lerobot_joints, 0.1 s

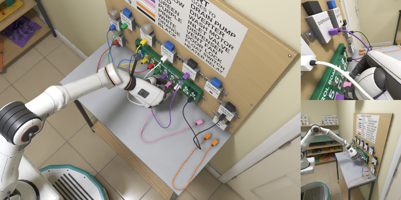R joints -4 35 94 120 -47 4, 825 -95 119, 72 1 -70, -10 -99 -13, 4, tips 20 48 177, 23 81 178, 9 64 89, -15 61 79, -31 60 72. Torso joints 493. Base. Camera 362 -459 1368, 27 27 -92, 69 -72 -1
{"j1.pos": -3.5, "j2.pos": 35.0, "j3.pos": 93.6, "j4.pos": 120.2, "j5.pos": -46.6, "j6.pos": 4.3, "grip.pos": 3, "thumb_x.pos": 19.6, "thumb_y.pos": 47.7, "thumb_z.pos": 176.6, "index_x.pos": 23.0, "index_y.pos": 81.1, "index_z.pos": 178.3, "middle_x.pos": 9.2, "middle_y.pos": 64.1, "middle_z.pos": 88.8, "ring_x.pos": -14.7, "ring_y.pos": 60.8, "ring_z.pos": 79.3, "little_x.pos": -31.4, "little_y.pos": 59.9, "little_z.pos": 72.2, "t1.pos": 492.9, "forward.pos": 0.0, "left.pos": 0.0, "turn_left.pos": 0.0}

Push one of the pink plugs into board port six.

{"j1.pos": -3.5, "j2.pos": 35.8, "j3.pos": 92.3, "j4.pos": 120.8, "j5.pos": -46.8, "j6.pos": 3.5, "grip.pos": 0, "thumb_x.pos": 21.6, "thumb_y.pos": 59.7, "thumb_z.pos": 173.6, "index_x.pos": 24.2, "index_y.pos": 69.1, "index_z.pos": 175.3, "middle_x.pos": 9.1, "middle_y.pos": 64.2, "middle_z.pos": 88.7, "ring_x.pos": -15.0, "ring_y.pos": 61.3, "ring_z.pos": 78.8, "little_x.pos": -30.7, "little_y.pos": 59.8, "little_z.pos": 72.2, "t1.pos": 492.9, "forward.pos": 0.0, "left.pos": 0.1, "turn_left.pos": 0.0}
